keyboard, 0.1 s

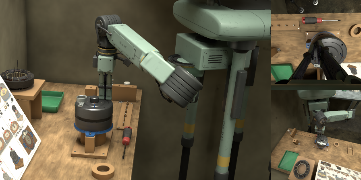R -68 587 1466, 0 100 0, -8 0 -100, 8. Base. Camera 768, 2 36 93, 100 -6 0

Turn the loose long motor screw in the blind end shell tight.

> d1 w1 e8 x4
